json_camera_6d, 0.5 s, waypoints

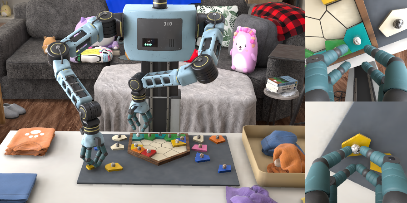R -229 244 1785, 4 94 33, 80 -23 55, 11, tips 19 -14 130, 19 13 131, -19 6 128, -19 -6 128. L -54 112 2034, 4 90 44, -89 -17 42, 26, tips 18 21 131, 19 -22 131, -19 -18 131, -19 19 131. Base. Camera 1755, 0 -92 -39
{"right": {"position": [-0.229, 0.244, 1.785], "rotation": [-0.596, -0.244, 0.765, 0.802, -0.228, 0.553], "gripper": 0.011, "thumb": [0.019, -0.014, 0.130], "index": [0.019, 0.013, 0.131], "middle": [-0.019, 0.006, 0.128], "ring": [-0.019, -0.006, 0.128]}, "left": {"position": [-0.054, 0.112, 2.034], "rotation": [-0.451, 0.409, -0.793, -0.892, -0.169, 0.419], "gripper": 0.026, "thumb": [0.018, 0.021, 0.131], "index": [0.019, -0.022, 0.131], "middle": [-0.019, -0.018, 0.131], "ring": [-0.019, 0.019, 0.131]}, "base": [0.000, 0.000, 0.000]}

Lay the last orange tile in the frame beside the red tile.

{"right": {"position": [-0.191, 0.190, 1.796], "rotation": [-0.428, -0.284, 0.858, 0.903, -0.165, 0.396], "gripper": 0.000, "thumb": [0.019, -0.005, 0.127], "index": [0.019, -0.003, 0.124], "middle": [-0.019, -0.002, 0.125], "ring": [-0.019, 0.002, 0.124]}, "left": {"position": [0.031, 0.103, 2.028], "rotation": [-0.420, 0.414, -0.808, -0.907, -0.158, 0.390], "gripper": 0.025, "thumb": [0.018, 0.021, 0.131], "index": [0.019, -0.020, 0.131], "middle": [-0.019, -0.019, 0.130], "ring": [-0.019, 0.020, 0.131]}, "base": [0.000, 0.000, 0.000]}
